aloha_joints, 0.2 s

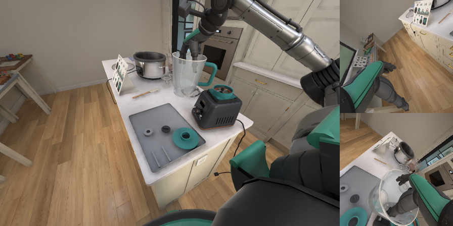R joints 109 78 -79 109 80 -86 38, 463 -355 377, 1 0 -100, 99 -13 1, 90, tips 15 -2 126, 24 106 124, 7 101 127, -10 40 66, -21 39 60. L joints 32 79 8 112 80 -95 21, 410 406 375, 0 0 -100, -100 0 0, 96, tips 15 12 123, 21 -106 124, 4 -106 125, -13 -107 122, -28 -104 102. Torso joints 381. Base. Head -30 40. Camera 82 -42 534, 65 -38 -65, -50 -87 1
[0.555, 1.371, 0.131, 1.961, 1.395, -1.664, 0.358, 1.00, 0.015, 0.012, 0.123, 0.021, -0.106, 0.124, 0.004, -0.106, 0.125, -0.013, -0.107, 0.122, -0.028, -0.104, 0.102, 1.908, 1.363, -1.384, 1.911, 1.392, -1.500, 0.655, 0.94, 0.015, -0.002, 0.126, 0.024, 0.106, 0.124, 0.007, 0.101, 0.127, -0.010, 0.040, 0.066, -0.021, 0.039, 0.060, 0.381, 0.000, 0.000, 0.000, -0.524, 0.698]

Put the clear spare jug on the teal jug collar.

[0.550, 1.370, 0.138, 1.962, 1.393, -1.666, 0.358, 1.00, 0.015, 0.012, 0.123, 0.021, -0.106, 0.124, 0.004, -0.106, 0.125, -0.013, -0.107, 0.122, -0.028, -0.104, 0.102, 1.915, 1.432, -1.356, 1.886, 1.349, -1.566, 0.679, 1.00, 0.019, -0.042, 0.106, 0.023, 0.105, 0.125, 0.005, 0.133, 0.114, -0.010, 0.040, 0.065, -0.021, 0.039, 0.060, 0.381, 0.000, 0.000, 0.000, -0.523, 0.698]
